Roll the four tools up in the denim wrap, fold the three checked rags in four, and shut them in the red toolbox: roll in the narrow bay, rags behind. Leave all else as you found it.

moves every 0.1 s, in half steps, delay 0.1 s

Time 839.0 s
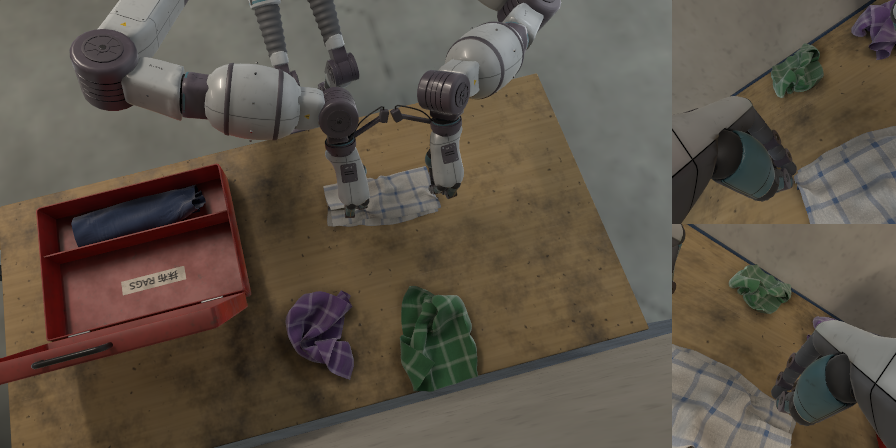C573 R505781355499600503513503401000t520555651i531565655m505562653e388702393 L554781364499600504470496595000t520448653i530436655m506436654e614764472

Rt501498500m500503501 Li500500499
Ri500499500m500503501 Lt501499499i500501499
Rt500498500i500499500 Lm500501500
Lt501497499i500502500
Ri500501500
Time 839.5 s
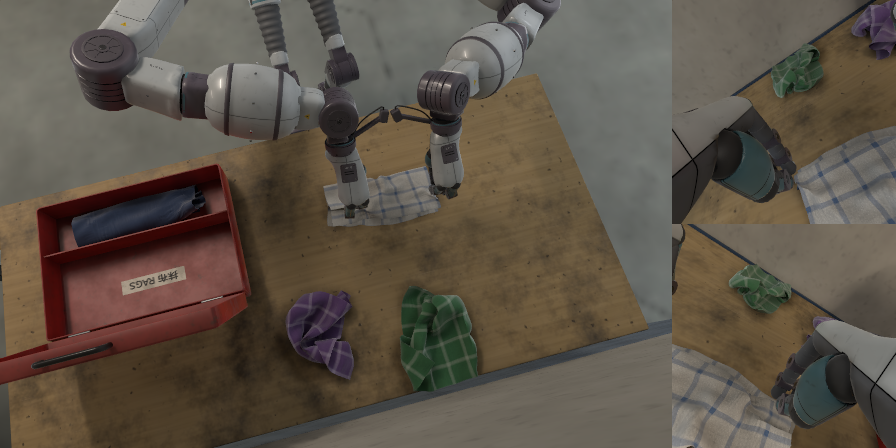C573 R505781355499600503513503401000t519553651i531565655m505565654e388702393 L554781364499600504470496595000t520449653i531435655m506436654e614764472

R497500501t501492501i500507501m499507501 L501502503t501505501i500495501m500493501
R494498498t501479502i502520502m499514502 L501506503t501519501i501482501m500484501
R491498496503500499500t501471501i500526501m500526501 L501510503t502524501i500476501m500478501
R486498495503498499500t501476500i499519500m501520499 L499516504502500501500t501524500i499481500m500478500
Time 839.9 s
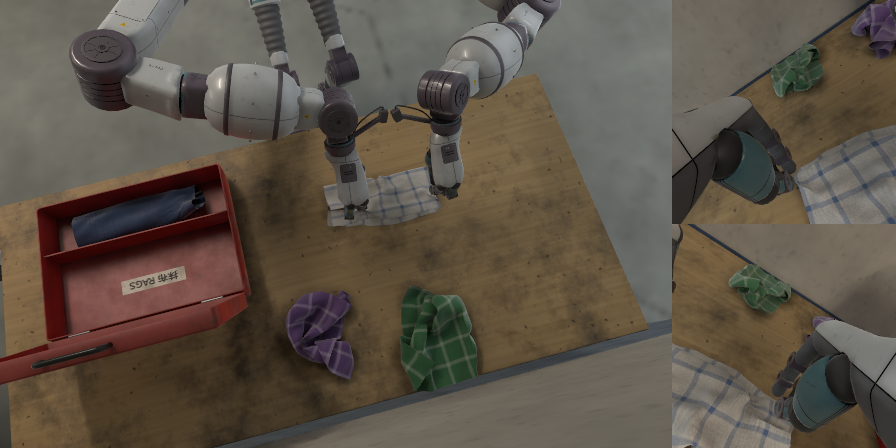C573 R504781355499600503513503401016t520540653i532577657m504575656e387702393 L554782364499600504470496595013t521459654i531425656m506426655e614764473

R480500494503498499500t501487500i498513499m501515499 L499520504i499486498m500485499
R478498492503498499500i499505499e480496508 L500522507502500501500t500507499i499493498e504502508
R478498492504498501500i499503499m501503500 L500522507503500499500i500496499
R478496492 L500522507
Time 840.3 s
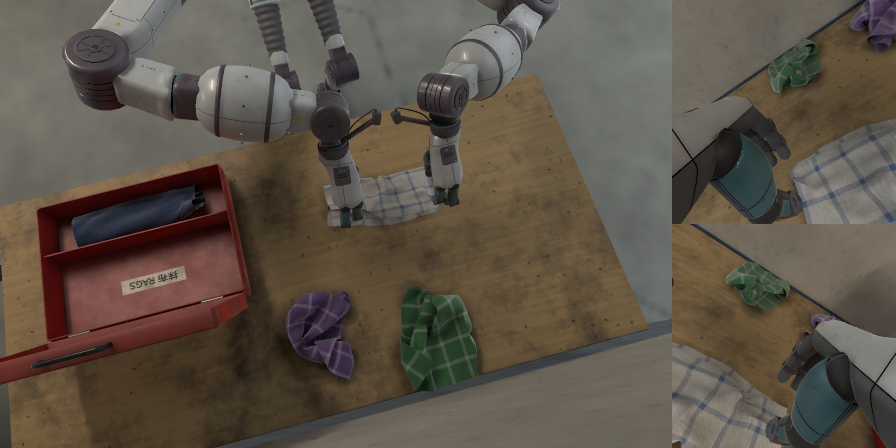C573 R501781354500600505514505401051t521522653i531593656m505593655e384703394 L554786365499600504470495595049t521477653i530408654m506408654e615765474

R479498495502498501500t500501500i500500499 L501522506502500501500
R482500495502498501500i500499499m500499500 L499520504
R488500496502498501500 L501514503502500501500
R492500497 L501508503
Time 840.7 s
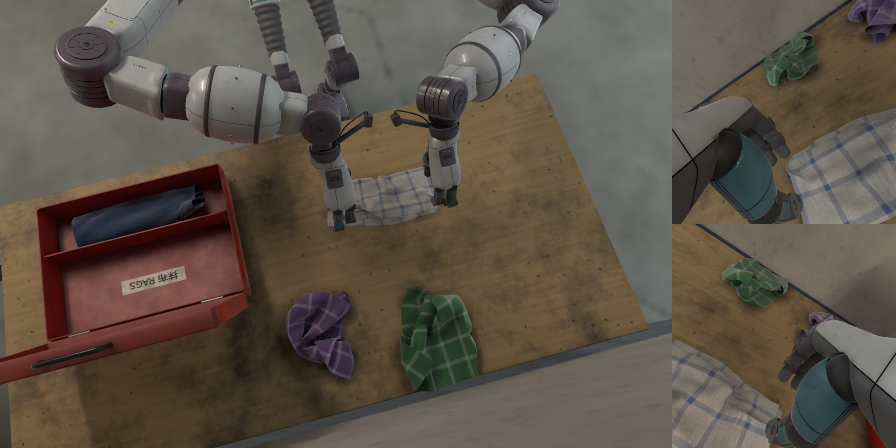C573 R497780353499600507516507401051t521522653i530593655m506594655e380703395 L554790366498600506470494595050t521477653i530407654m506407654e615767476

L502504501
hold
hold
hold
L500506500
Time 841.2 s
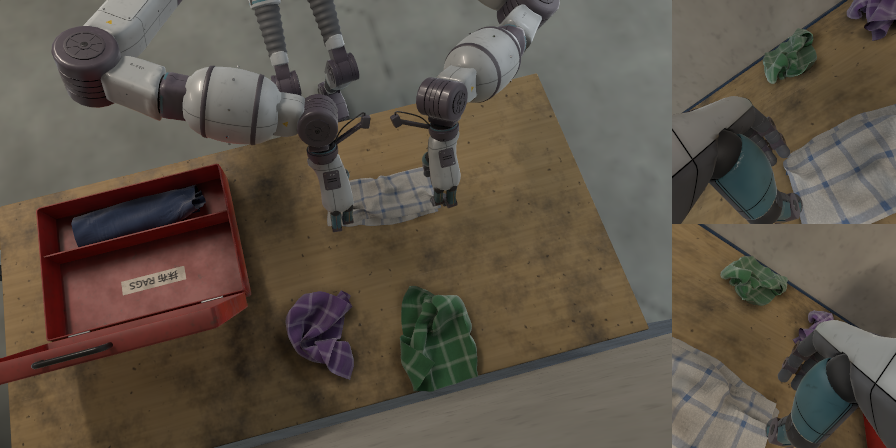C573 R496780353499600507516507402050t521522653i530593654m506593655e379703395 L554791367498600506470493595050t521477653i530407654m506407654e615767476

L500512500
L500524500
L498530499502500501500
L498530499
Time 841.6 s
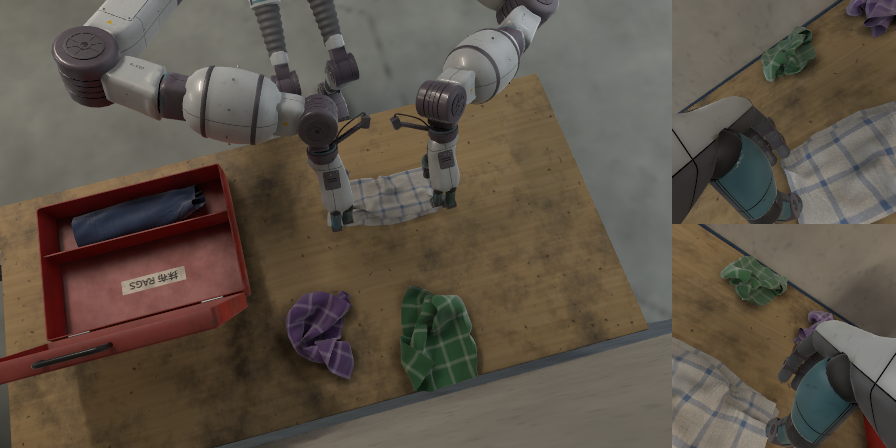C573 R496780353499600507516507402050t521522653i530593654m506593655e379703395 L554794367498600506470493595050t521477653i530407654m506407654e615768476

L500520500
L500510500
hold
hold
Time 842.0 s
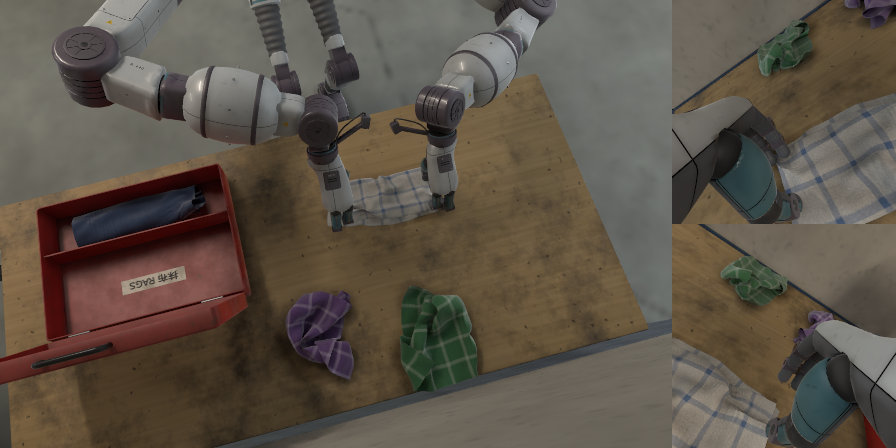C573 R496780353499600507516507402050t521522653i530593654m506593655e379703395 L554798367498600507470493595050t521477653i530407654m506407654e615771477

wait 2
L500504500
L500508500
L500510500
L500512500498498499500
L500500500500500500500
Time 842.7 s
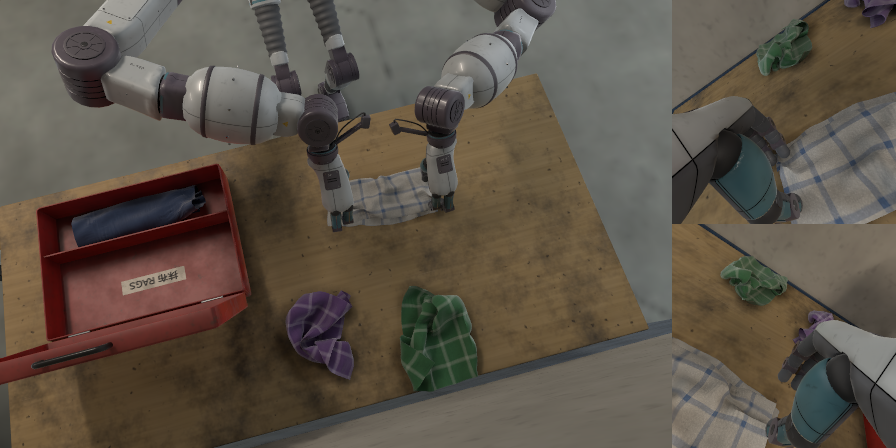C573 R496780353499600507516507402050t521522653i530593654m506593655e379703395 L554799366498600507470493595050t521477653i530407654m506407654e615771477

hold
hold
hold
hold
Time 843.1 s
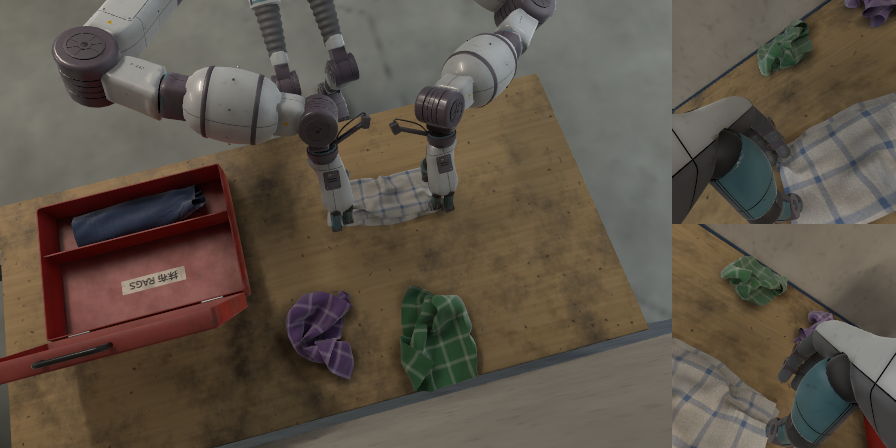C573 R496780353499600507516507402050t521522653i530593654m506593655e379703395 L554799366498600507470493595050t521477653i530407654m506407654e615771477

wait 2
Li499500500
L502504501500498500500
L502506501
L500508500
L500508500i500500501
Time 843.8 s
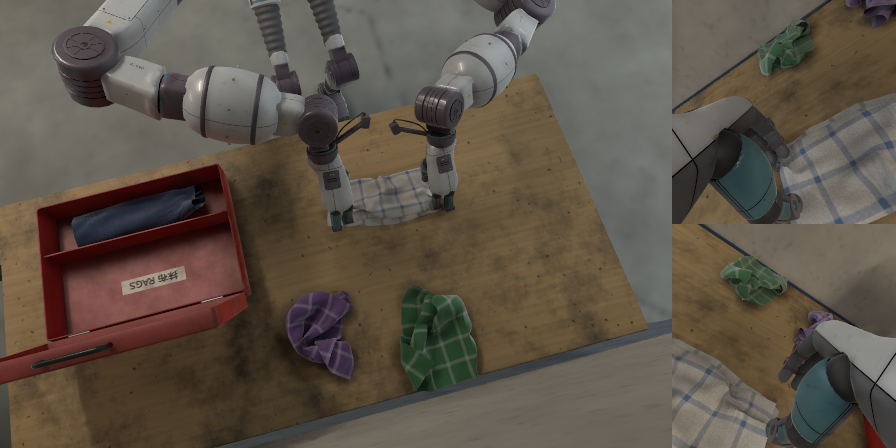C573 R496780353499600507516507402050t521522653i530593654m506593655e379703395 L554799366498600506470493595050t521477653i529407654m506407654e615771477

hold
L502508501m500499501
Li501499500
hold
L500510500503500499500
Lm501499500
Lt500499500i500501500m500502500
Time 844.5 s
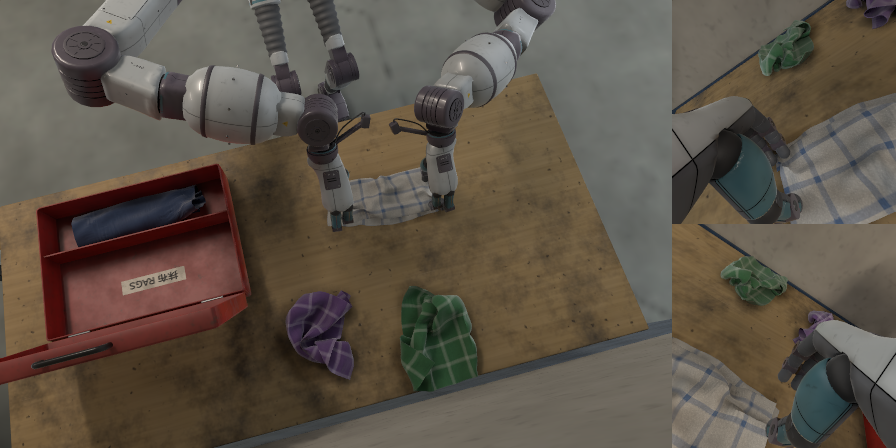C573 R496780353499600507516507402050t521522653i530593654m506593655e379703395 L554799366498600506469494595050t521477653i530407655m506407655e615772478

Lt500496500i500505500m500505500
L499508502
Lt500496500i500505500m500505500
Lt500497500i500505500m500505500
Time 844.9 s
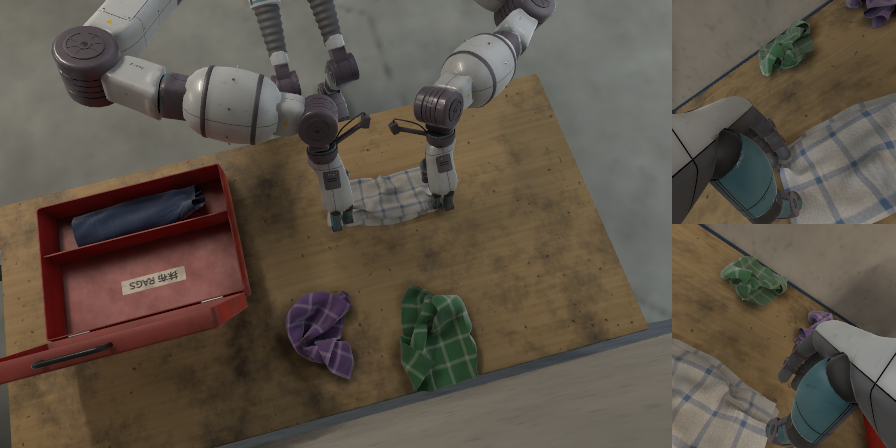C573 R496780353499600507516507402050t521522653i530593654m506593655e379703395 L554799366498600506469494595043t521474653i530411655m506411655e615772477

L502508501t500497500i500505500m500505500
Lt500497500i500505500m500505500
Lt500497500i500505500m500505500
Lt500497500i500505500m500505500
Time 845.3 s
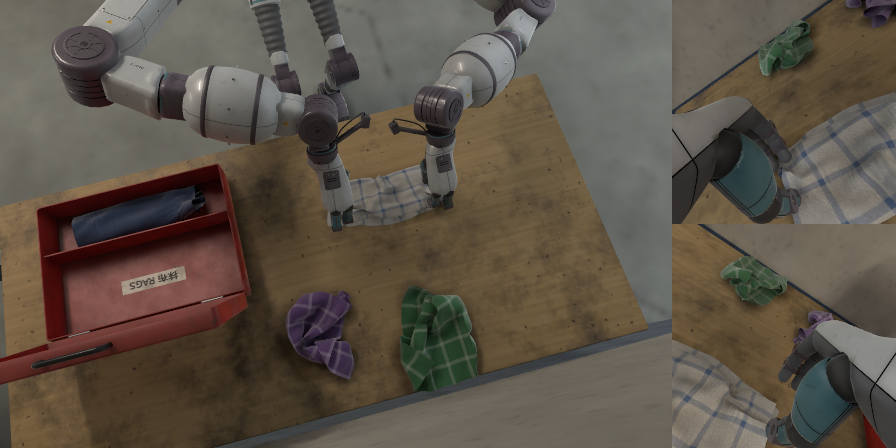C573 R496780353499600507516507402050t521522653i530593654m506593655e379703395 L554799367498600506470494595034t522471653i530416655m506417654e615772478

Lt500497500i500505500m500505500
Lt500496500i500505500m500505500
Lt500496500i500505500m500505500
Lt500496500i500505500m500505500
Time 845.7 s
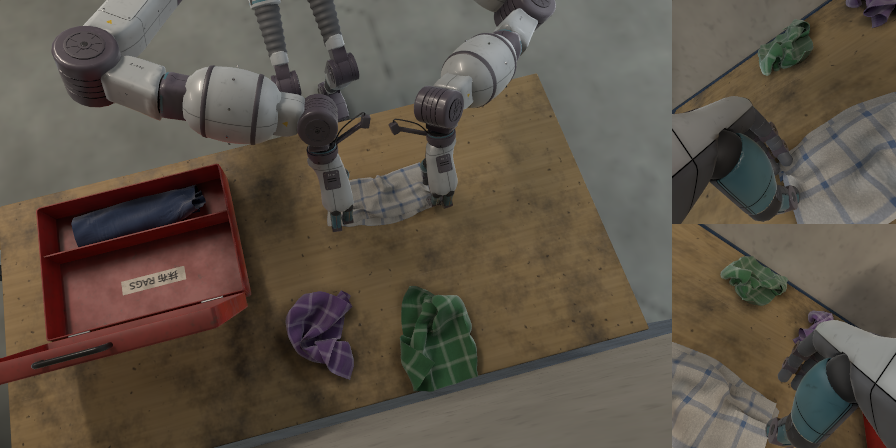C573 R496780353499600507516507402050t521522653i530593654m506593655e379703395 L554799367498600506469494595024t522467653i530421655m506424654e615772478

Lt500496500i500505500m500505500
Lt500496500i500505500m500505500
Lt499496500i500505500m500505500
L500508500t499496500i500505500m500505500
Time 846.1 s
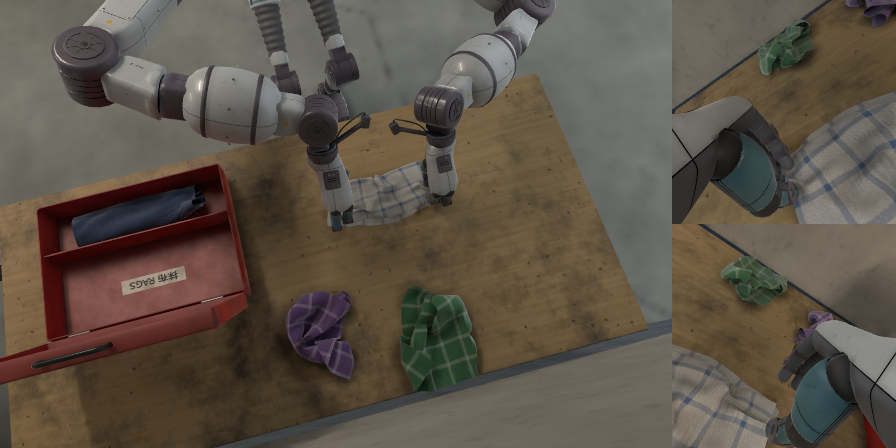C573 R496780353499600507516507402050t521522653i530593654m506593655e379703395 L554799367498600506469494595014t522463653i530427655m506430654e615772477

Lt500496500i500505500m500505500
Lt500495500i500505500m500505500
L499508502t500495500i500505500m500505500
Lt500495500i500505500m500504500
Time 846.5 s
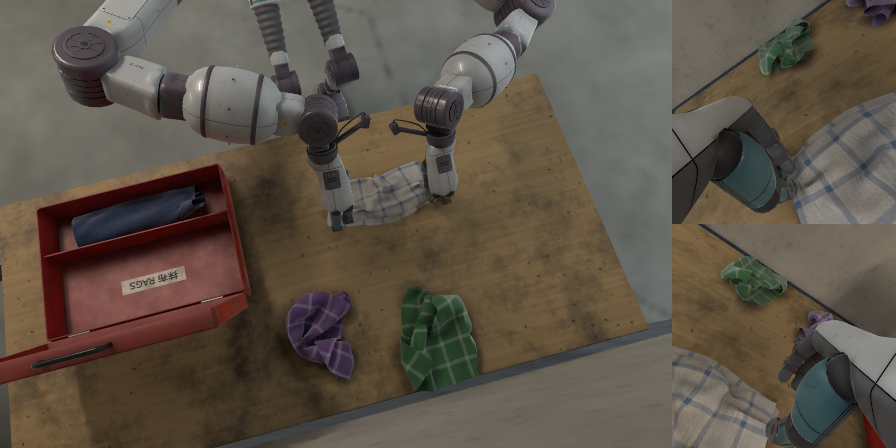C573 R496780353499600507516507402050t521522653i530593654m506593655e379703395 L554799367498600506469493595002t521458653i530434655m506436655e615772477

Lt500495500i500505500
L502510501t500495500
Lt500495500
L500508500t500494500
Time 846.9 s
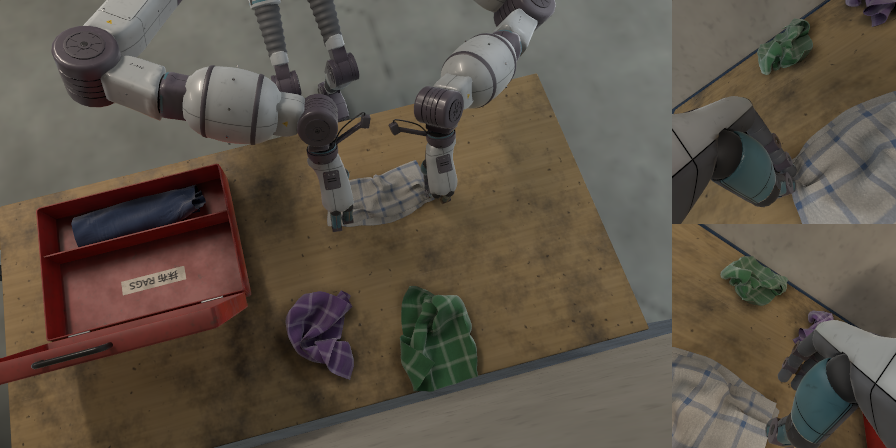C573 R496780353499600507516507402050t521522653i530593654m506593655e379703395 L554800367498600506470493595000t521453654i530439654m506439654e615772478

Lt500494500
Lt500492499
Lt502487496i500507498m500503499
Lt503475490i499515494m501507496
Lt505465484i498522489m501510494
